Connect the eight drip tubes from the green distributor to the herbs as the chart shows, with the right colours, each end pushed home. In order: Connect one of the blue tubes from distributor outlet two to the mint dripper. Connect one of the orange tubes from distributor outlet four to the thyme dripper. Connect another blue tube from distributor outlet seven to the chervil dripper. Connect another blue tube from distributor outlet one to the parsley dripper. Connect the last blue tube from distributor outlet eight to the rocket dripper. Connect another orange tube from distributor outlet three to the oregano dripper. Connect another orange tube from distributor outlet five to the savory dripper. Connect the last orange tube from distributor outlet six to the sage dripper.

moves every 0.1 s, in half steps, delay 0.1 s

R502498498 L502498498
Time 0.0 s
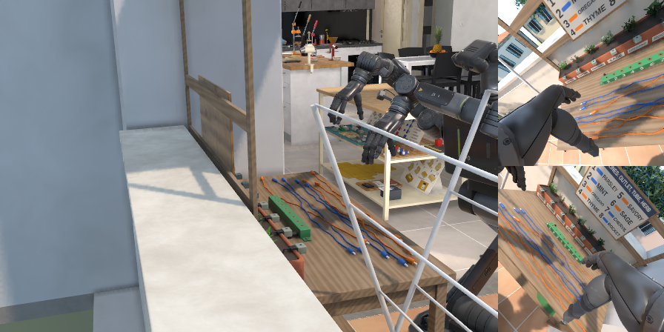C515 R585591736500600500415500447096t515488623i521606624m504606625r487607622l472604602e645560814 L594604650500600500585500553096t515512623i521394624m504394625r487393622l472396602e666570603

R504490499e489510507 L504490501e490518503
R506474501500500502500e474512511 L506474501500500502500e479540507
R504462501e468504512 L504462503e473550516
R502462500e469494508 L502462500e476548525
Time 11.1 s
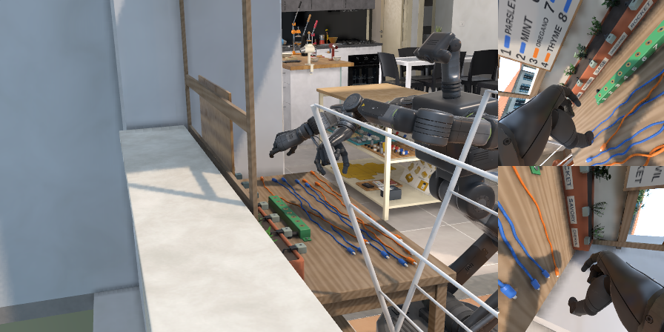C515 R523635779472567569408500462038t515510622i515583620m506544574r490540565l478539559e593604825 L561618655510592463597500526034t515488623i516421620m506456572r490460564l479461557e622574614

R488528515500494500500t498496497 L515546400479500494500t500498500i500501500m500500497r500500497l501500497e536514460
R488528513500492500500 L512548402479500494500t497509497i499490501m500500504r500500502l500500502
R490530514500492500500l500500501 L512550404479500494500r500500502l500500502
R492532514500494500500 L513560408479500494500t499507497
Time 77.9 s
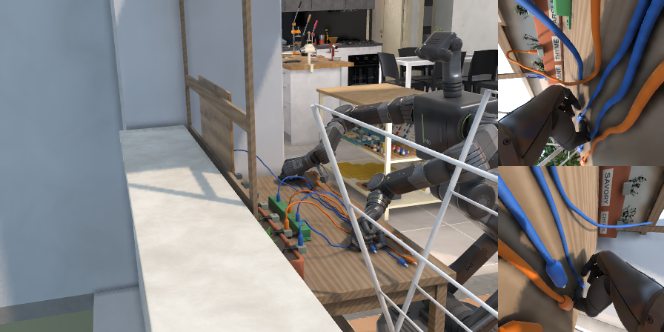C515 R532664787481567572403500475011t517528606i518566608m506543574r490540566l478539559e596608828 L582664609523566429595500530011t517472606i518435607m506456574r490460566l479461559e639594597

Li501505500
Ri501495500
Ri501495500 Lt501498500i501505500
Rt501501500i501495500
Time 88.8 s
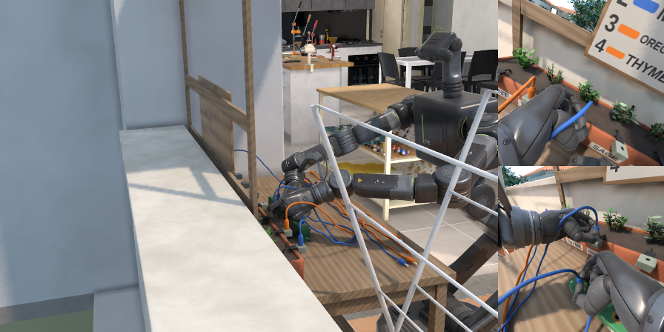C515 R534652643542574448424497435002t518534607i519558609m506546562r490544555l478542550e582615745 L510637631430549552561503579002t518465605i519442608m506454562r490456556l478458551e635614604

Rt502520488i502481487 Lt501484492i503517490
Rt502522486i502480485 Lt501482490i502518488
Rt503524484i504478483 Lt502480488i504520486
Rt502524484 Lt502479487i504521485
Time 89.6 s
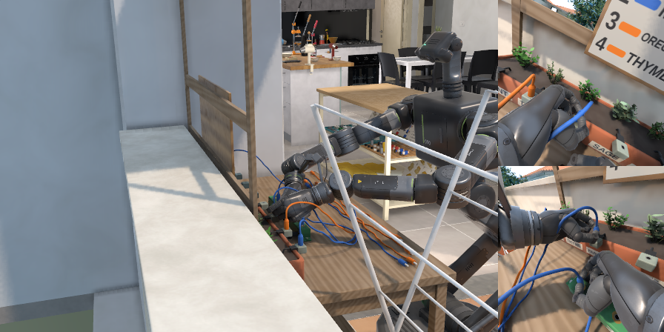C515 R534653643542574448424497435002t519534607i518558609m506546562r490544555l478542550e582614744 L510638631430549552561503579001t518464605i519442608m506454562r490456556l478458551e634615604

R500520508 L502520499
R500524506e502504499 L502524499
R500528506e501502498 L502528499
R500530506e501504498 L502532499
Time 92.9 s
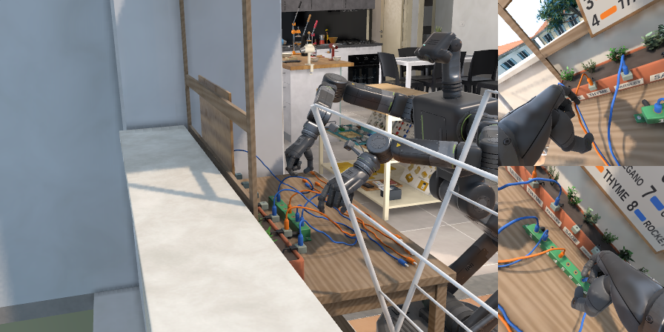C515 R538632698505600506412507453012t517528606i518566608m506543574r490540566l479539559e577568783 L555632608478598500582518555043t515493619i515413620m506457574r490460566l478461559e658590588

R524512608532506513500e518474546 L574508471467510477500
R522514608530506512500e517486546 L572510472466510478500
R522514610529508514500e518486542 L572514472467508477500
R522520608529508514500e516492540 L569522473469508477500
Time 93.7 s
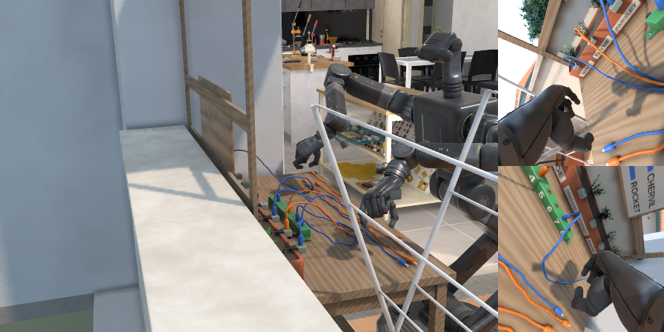C515 R546639743487588546407505465012t517528606i518566608m506543574r490540566l479539559e584562802 L585639594506590457592511537043t515493619i515413620m506457574r490460566l478461559e673589584

R515566583529508514500e489574524 L546556482466508478500
R513562568529508514500e485570508 L539550486467508477500
R511552553527508514500 L530542489471508478500
R507538535520504512500 L521528493479506486500
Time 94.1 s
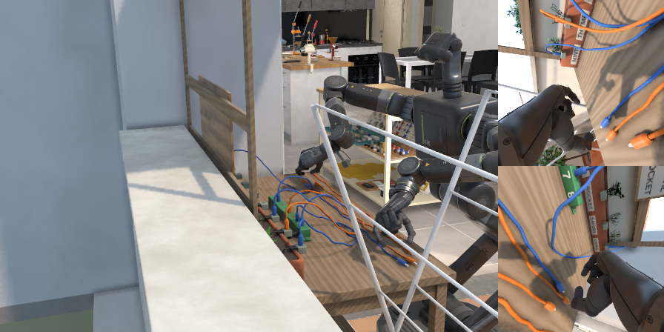C515 R548651761483575564404502471012t517528606i518566608m506543574r490540566l479539559e582576807 L595650589516576437595504529043t515493619i515413620m506457574r490460566l478461559e674592584

R504524522512502508500 L514518495488504492500
R503512511 L509508498
L504502501499500498500
hold
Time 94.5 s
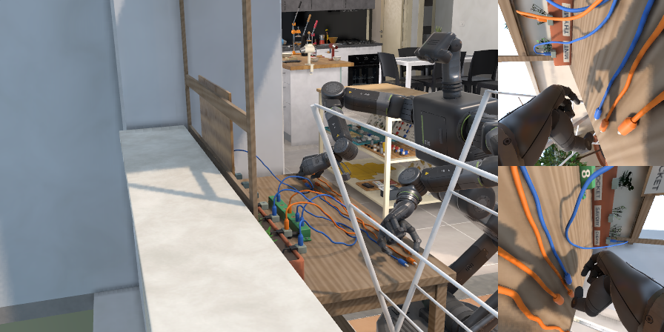C515 R549656766480567571404499473012t517528606i518566608m506543574r490540566l479539559e580581805 L598654587519567429597500526043t515493619i515413620m506457574r490460566l478461559e673594584

R501498502
hold
L496500501505498504500
L484504498519492507500
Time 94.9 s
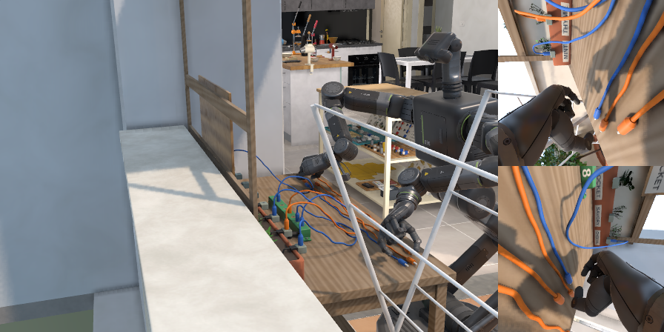C515 R549656766480567571404500473012t517528606i518566608m506543574r490540566l479539559e580581805 L598654587520567429596500526043t515493619i515413620m506457574r490460566l478461559e672594584

L474506495528490510500e500490500
L469506494532488511500
L476510496526490509500
L490516497
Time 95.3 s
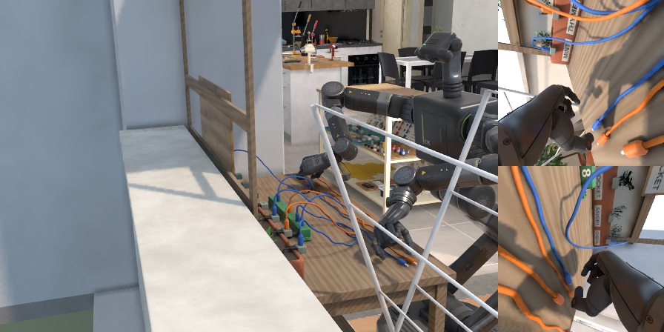C515 R549656766480567571404500473012t517528606i518566608m506543574r490540566l479539559e580580805 L592656586520581444594500534043t515493619i515413620m506457574r490460566l478461559e672593584

L500518500503500503500
L501518502
L501516502
L501512502
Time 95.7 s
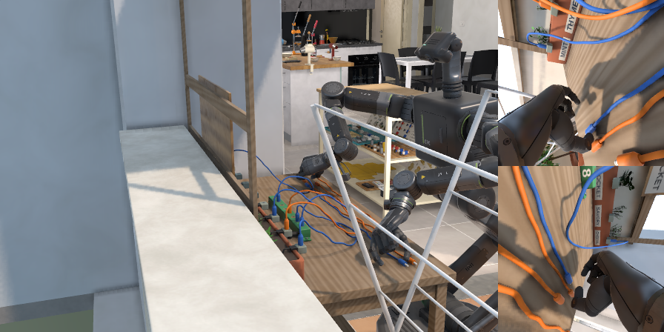C515 R549656766480567571404500473012t517528606i518566608m506543574r490540566l479539559e580581805 L591661586519583448594500534043t515493619i515413620m506457574r490460566l478461559e672594584

L498506499
L492502498
L486500496
L485498496
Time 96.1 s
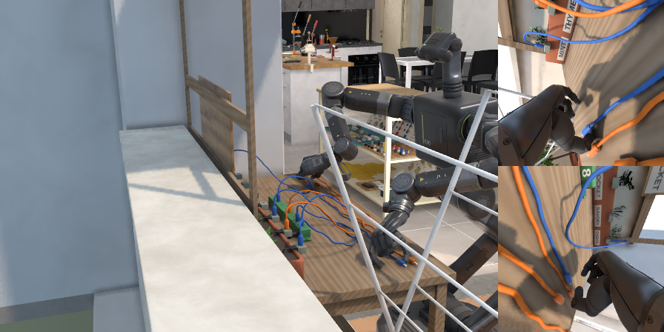C515 R549656767480567571404500473012t517528606i518566608m506543574r490540566l479539559e580580805 L590662586519583447594500534044t514494619i515413620m506457574r490460566l478461559e671595584

L485498494
L485498494
L485498496t502499500
L485498496
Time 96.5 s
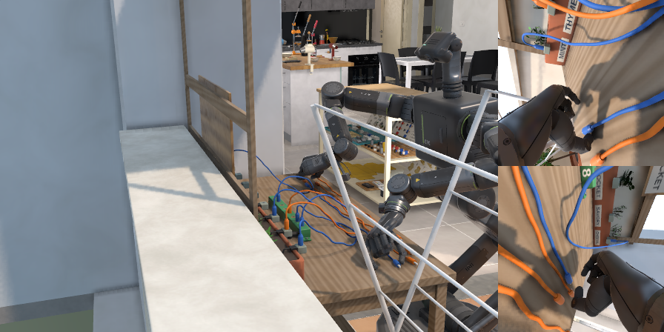C515 R549656766480567571404500473012t517528606i518566608m506543574r490540566l479539559e580581805 L587662585519583447594500534044t514494619i515413620m506457574r490460566l478461559e668595585

L488492497t501495494i500506492
L496482499t502489487i501511487
L504472501t501489489i501511490
L510472503500500500500t501490494i501510496
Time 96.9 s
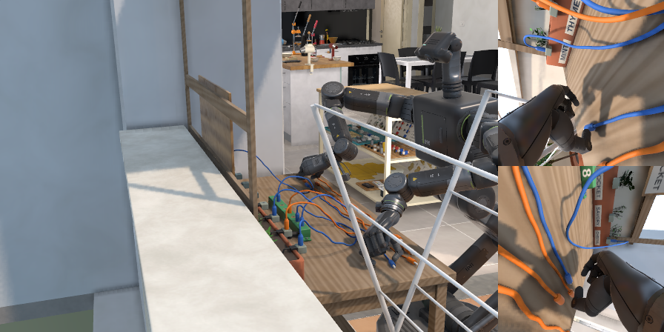C515 R549657766480567571404500473012t517528606i518566608m506543574r490540566l479539559e580581805 L585660584519583448594500534030t516485610i516423610m506457574r490460566l478461559e667595585

L510478503496500499500t501491498i501506499
L509484505490500497500t501491499i501506499
L511492505485500494500t501497500i500501500
L514496504481500493500t500501499i501506498m500500499r500500499l501500499e482494504
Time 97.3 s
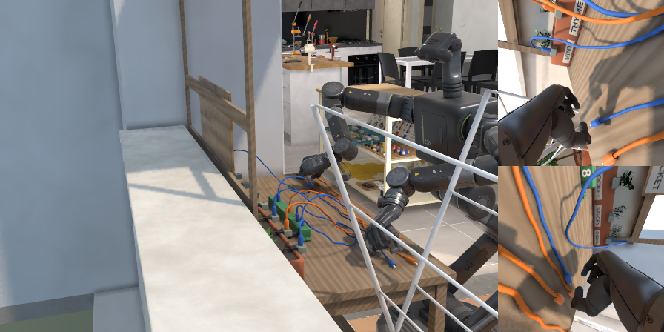C515 R549656766480567571404500473012t517528606i518566608m506543574r490540566l479539559e580580805 L587656584520581444594501534015t517473606i517431607m506457574r490460566l478461559e668594585

L517500505479500492500t500504500i500502500m500500501r500499500l501500500e482496504
L518498503479500492500t500498500i500502500
L515500504481500493500t500498500m500500501r500500501
L514500504485500496500t501491497i502509497m500500498r500500498l500500499
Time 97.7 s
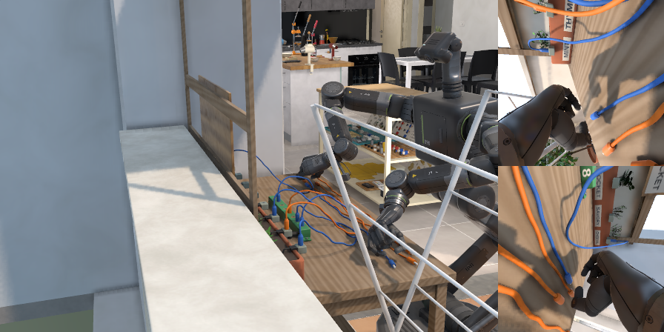C515 R549656766480567571404500473012t517528606i518566608m506543574r490540566l479539559e580581805 L590656584524571434594500534014t517474606i517434607m506457574r490459566l479461559e665593586

L510500503490500497500t500499500i500501500m499500500r500501500l500500501
Lt500497500i500502500m499500500r500500499l500501500
Lt500502502i499496502m500500501r500500501l500500501
hold
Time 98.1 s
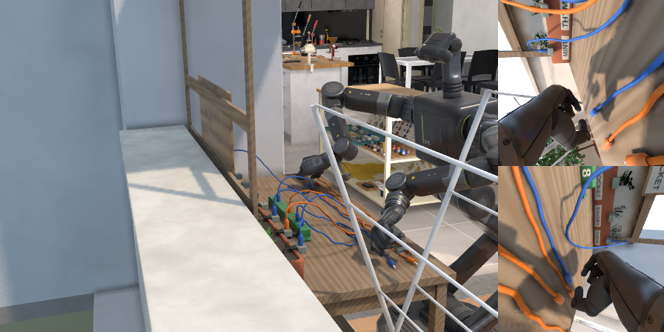C515 R549656766480567571404500473012t517528606i518566608m506543574r490540566l479539559e580581805 L591656584525566430594501534008t517470606i518437607m506457574r490460565l479461559e664594586

Lt500502500
R502500501 L501500502500502500500t500501500
R500512500502502501500 L498512506500514500500
R501524498502504499500 L498524508500530500500
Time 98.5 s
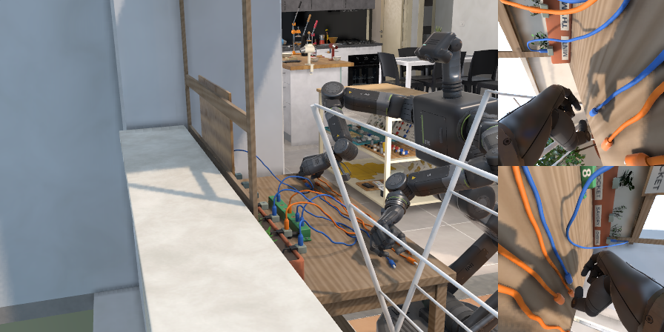C515 R549657766480567571404500474012t517528606i518566608m506543574r490540566l479539559e580581805 L591657585524566429594500533011t517472606i518435608m506457574r490460566l479461560e664594586

R501528498 L500526506500538500500
R501524498 L505522505500538500500
R490516497 L505518504500526500500
R477508494 L503514503
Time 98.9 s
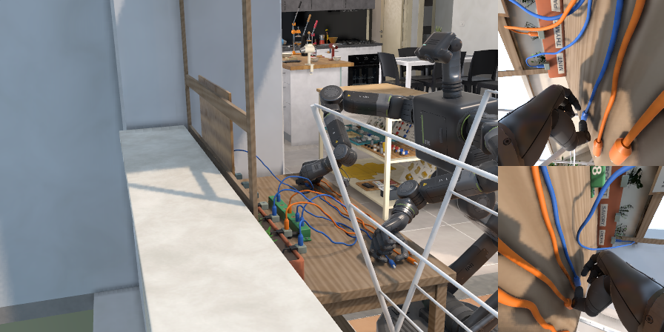C515 R549662766482566573403501475012t517528606i518566608m506543574r490540566l479539559e579584803 L591662585507566425600500509011t517472606i518435608m506457574r490460566l479461560e671595585

R469502492 L500508500
R471502492e495494486 L500508500
R483504495499500502500e495498486
R492508498 Li500499500
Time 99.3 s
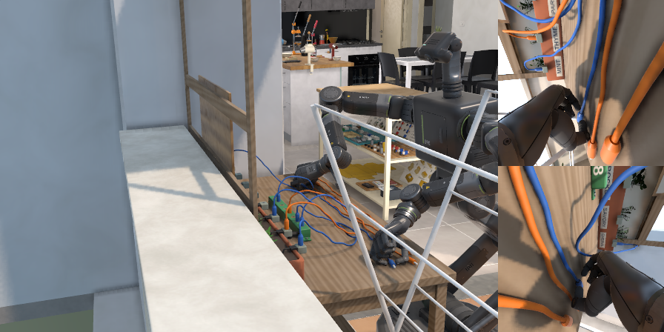C515 R543663764482566573403501475012t517528606i518566608m506543574r490540566l479539559e578585800 L590664585505566425600500507011t517472606i518435608m506457574r490460566l479461560e672596584

R500508500
hold
Rt501501500
Rt501502500i500498500 Lt501498500i500502500
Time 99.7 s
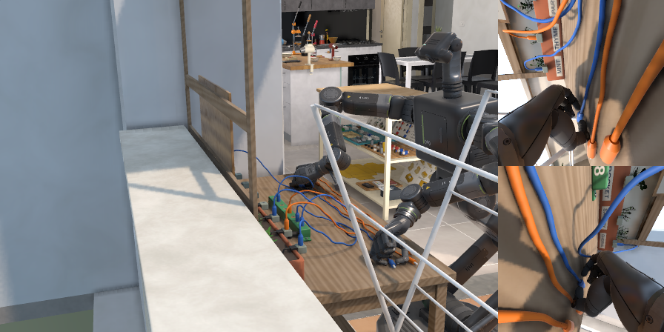C515 R542664764481566573403500475012t516528606i518566607m506543574r490540566l479539559e577585799 L590664585504566425600501506011t517471606i518435607m506457574r490460566l479461560e672596584

Rt501505500i500495500 Lt501495500i500504500
hold
R501502502i501495500 Li501505500
Ri501495500 Li501505500
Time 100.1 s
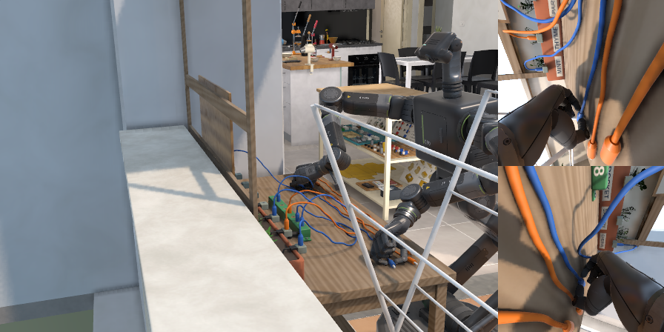C515 R542664764481566573403500475006t517531606i518563608m506543574r490540566l479539559e577585799 L590664585504566425600501506006t517468606i518437608m506457574r490460566l479461560e672596584

Rt501502500i501495500
Rt501502500i501495500 L504502501501500498500t500498500i500505500
Rt501499500i500499500 Li500505500
Rt501508496i501491496m500500499r500500499l500500499 Lt500502500i500501500
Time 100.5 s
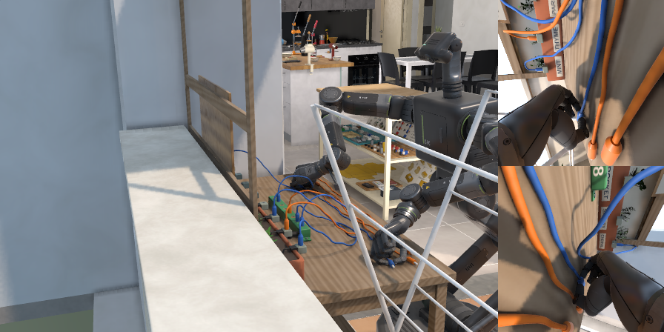C515 R542664764481566572403499475003t517533607i518560608m506543574r490540566l479539559e577585799 L590664585504567426600500506003t517466606i518440608m506457574r490460566l479461560e672596584

Rt502517491i503484490m500500497r500500497l500500497 Lt501493496i501508495m500500499r500500499l500500498
Rt503522487i505479486m500500497l501500497 Lt502484491i503515490m500500497r500500497
Rm500500497r500500497 Lt503479487i504519487m500500497l501500497
Rm500500497r500500497l501501498 L503502503m500500497r500500497
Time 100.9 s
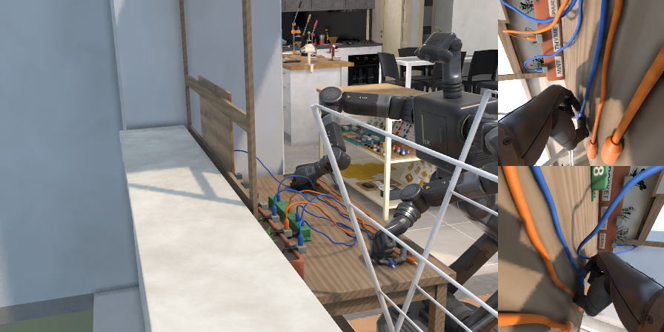C515 R542664764481566572403499475001t518535606i518559608m506543571r490540563l479539557e577585799 L590664585504567425600500506001t517465606i519441607m506457572r490460564l478461558e672596584

R504498499i505478485m500500497l500500498 L505498505t503479487i503521486m500500497r500500497l501499497
R505492497t503521486m500500497r500500497l500500498 L504490509m500500497r500500497
R506482493t503522486m500500497l500500498 L503482511m500500497r500500497l500500498
R505476491t502519489i504481487m500500497r500501497l500501498 L501476513t503481488i503519487m500500497r500499497l500500498
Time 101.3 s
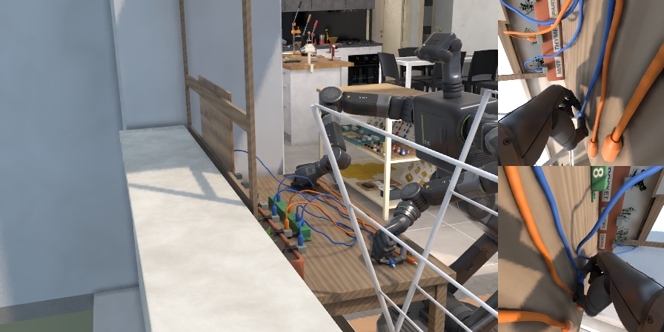C515 R542663763482566573403500475001t518535606i518559609m506544567r490540559l479540554e577585799 L590663586505567426600500506001t517465606i519441608m506457568r490460560l479460555e672596584

R504482495t501514492i503484490m500500497l500501498 L502482509t503485491i503516490m500500497l500500498
R502492499t501510494i502488493m500500497r499501498l500501498 Lt502490494i502512493m500500497r500499497l500499498
Rm500501498r499501498 Lt502491495i502510494m500500497l500499498
Rl500501499 Lm500499498r500499498
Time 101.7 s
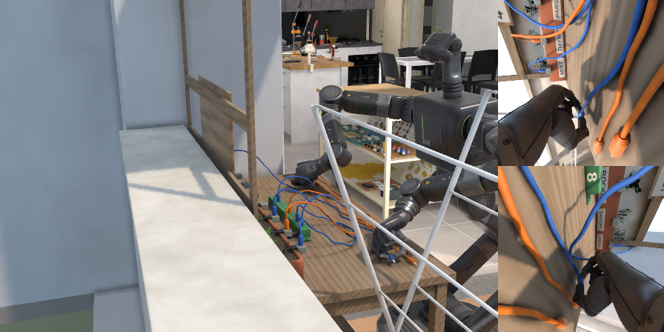C515 R543661762481566573403500475001t518535606i518558609m506544563r490541557l478541551e577583799 L591661587505567426600500506001t518465606i520442608m506457564r490459557l478459552e672595584

Ll500499499
Rm500501500r500502500
Lm500499500r499498500
R499500502
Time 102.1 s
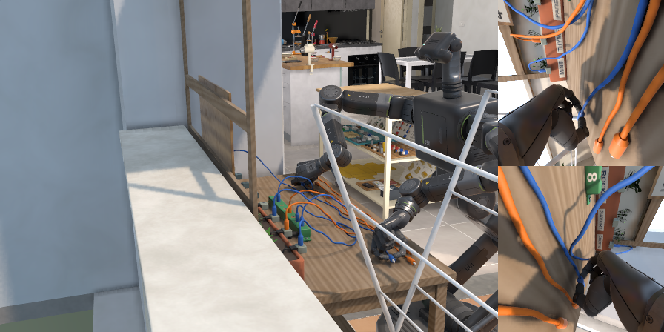C515 R543661762482566573403500475002t518534606i518558609m506545562r490543556l478542551e577583799 L590661587505567426600500506002t518465606i519442608m506456563r490458556l478458551e672595584

hold
hold
hold
R504490501 L502482507
R508478502 L504466516
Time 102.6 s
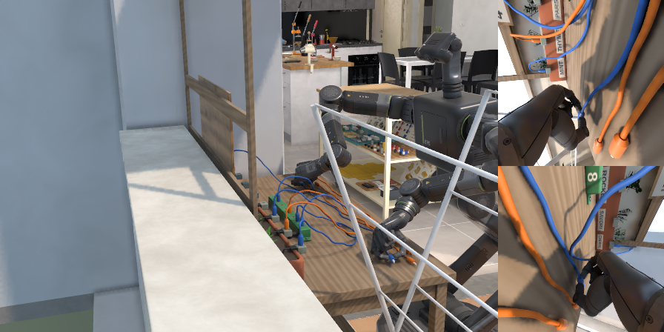C515 R543661762482566573403500475002t518534606i518558609m506545562r490543556l478542551e577584799 L591661587505567426600500506002t518465606i519442608m506455563r490457556l478458551e672595584

R512464503 L508446525506500500500e509476498
R513456506 L510432532513500499500
R513446506 L510414538519502499500t501489494i501511493
R514438508e514462518 L510406546525504499500t501490495i501510494
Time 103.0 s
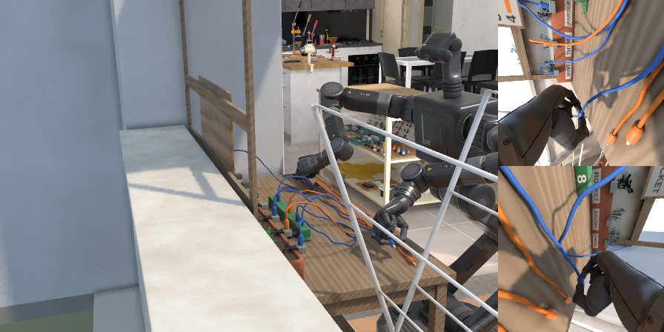C515 R545654762481566572403500475002t518534606i518558609m506545562r490543556l478542551e579580801 L592650593505571430600499506002t518465606i519442608m506455563r490457556l478458551e675592584

R508430508e516456517 L500406560527504499500t502489494
R499432512 L491418572527502499500t502486492i503513492
R484438514 L476438587528502497500t502484491i503515491
R471444517 L465456592530502498500t502482489i504516489
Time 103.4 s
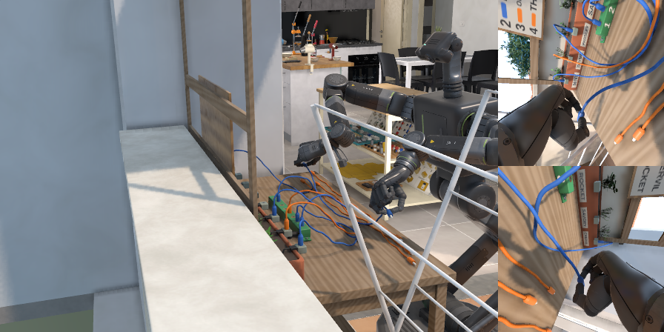C515 R545640764481566573403500475002t518534606i518558609m506545562r490543556l478542551e582572805 L591633606503583444600498503002t518466606i518442608m506455563r490457556l478458551e676586584

R455454519 L455474598530504498500t502486492i503513492m500500499r500500499e424472519
R447464521 L452486601530504498500t501490495i502509495
R441474519t500512493i503487492 L450492600527504499500
R439480519 L450494598529502500500
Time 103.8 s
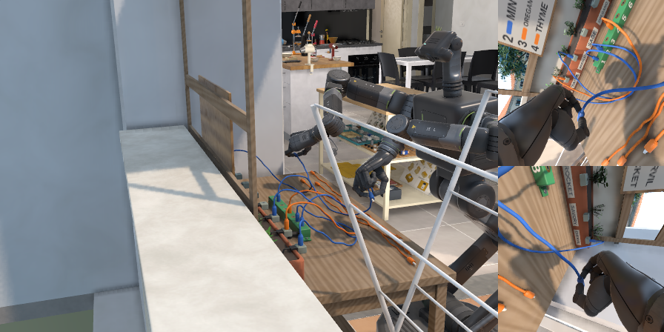C515 R536632768482566573403500475002t518534606i518558609m506545562r490543556l478542551e585568810 L582628626504592462600496500002t518466606i518442608m506455562r490457555l478458551e662581587

R437482518494502500500t500511494i502488493 L450492598529502500500i502510494m500500501e430492529
R437484518487502501500 L450492598529504500500e433492532
R437484520477504500500e510502517 L450492598529504500500e434496536
R437482520471504500500t501512494i503487492 L450490598529504500500t501489494
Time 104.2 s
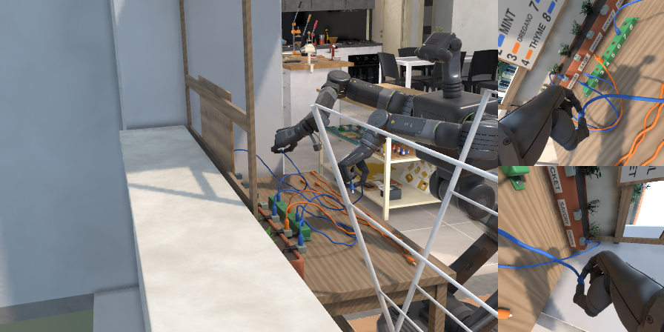C515 R523629771483570569403499477002t517534606i518558609m506545562r490543556l478542551e586569811 L571628647504598481600495497002t518466606i519442608m506455563r490457555l478458551e646579593

R438482521466506501500t501514492i503485490 L450492598529504500500t501490495
R439486517466506501500t502516491i504483489 L453494597529504500500t501489494
R436486514467506499500t502518489i503481487 L450494598529502500500t501490495
R436484505469506500500t503518490i503482487 L449494596529502500500t501488494i501512493e443514549
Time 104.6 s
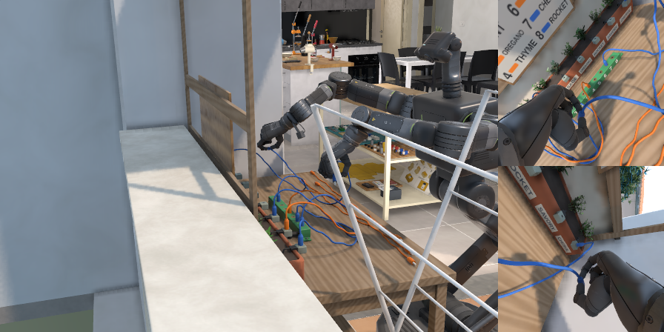C515 R509627774486584552402495482002t517535606i519558609m506545562r490543556l478542551e588571815 L561627668505600501600495493002t518466606i519442608m506455563r490457555l478458551e633581602

R438484491466506501500i504481487 L446496593529504500500t501490495i501510494e447516550
R444484477466506501500t503520487i505479485 L441496588529504500500t501488493i502512493e448520554
R455486459469506500500t503522485i505478483 L432500581529504500500t502485492i503513492e449526559
R465490445469506500500 L424504575529502502500t502483490i504515490e452532562
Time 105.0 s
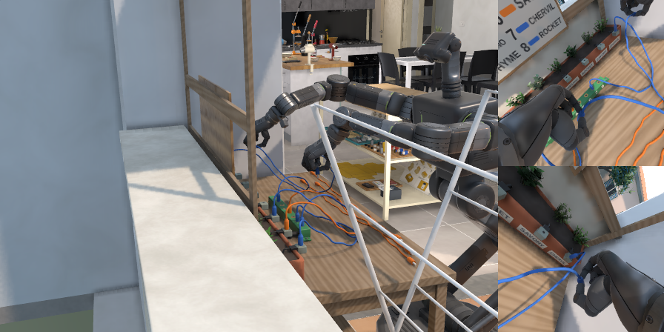C515 R497625771489594532401492488002t517535606i518558609m506545562r490543556l478542551e586573813 L549626688507597521599495490002t518466606i518442608m506455563r490457555l478458551e622584613

R478492436466506501500t503521487i505479485 L416508566529502502500t502481488i504517488e452536568
R487494434466506501500t502517490i503483488m500500499r500500499 L411512561529502500500t502479487i504519487e455542575
R493496434467506499500t502512493i503487491l500501499 L409518554529502500500t503478486i505520486e460546578
R496496432469506500500t501510495i502488493 L412528549529502502500e465550584
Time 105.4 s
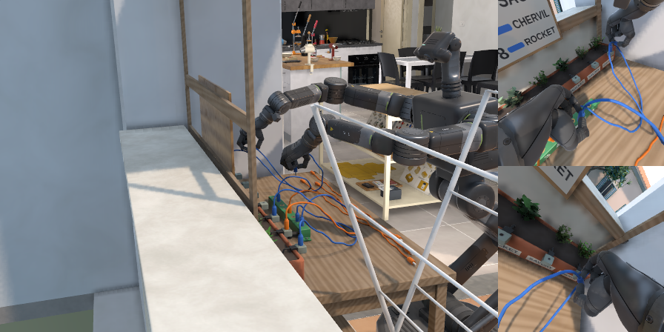C515 R492624758490599510401491494002t517535606i519558609m506545562r490543556l478542551e582575807 L531628703509591540599496487002t518466606i519442608m506455563r490457555l478458551e612591627

R496494431468506502500 L423552539531502502500e471562583
R496494431467506499500m500500501l500499501 L440572531529504502500
R496496431467506499500 L465580515529502502500
R496498432467506499500 L486570505527502501500
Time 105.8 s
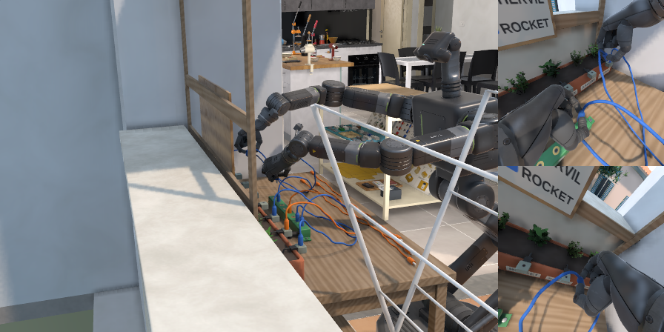C515 R490624743491599487400491501002t517534607i518558609m506545562r490543555l478542550e580577802 L516639712511581558599499483002t518466607i518442608m506455563r490457555l478458551e606602644

R496498432467506499500e488514474 L499552496520500501500t502477485i505521485
R496498431467506499500e489512472 L503534497514500502500t502480488i504518488m500500499
R498502433469508500500 L503516497t501485491i503515491m500499498r500499499l500499499
R498510433469508500500 L503506497502500501500t501486492i503513492m500500499
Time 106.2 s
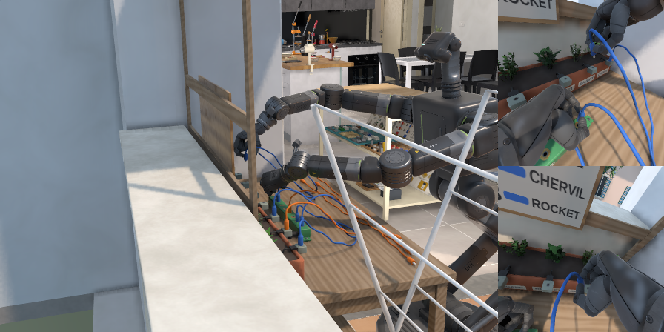C515 R489624728490593466401493507002t517534607i518558609m506545563r490543555l477542551e577579797 L515649713511573568599501483002t518466607i518442608m506455562r490457555l478458551e607613648

R498522437467506499500 Lt501484491i503515491
R499532442466506501500 Lt502482489i504517489m500500501r500501501l501501501
R502536461467506499500t502512494i503487492r500500501l501500500 Lt502479487i504519487m500500501
R507534475469506500500t501511494i502488493 Lt502477486i505520486
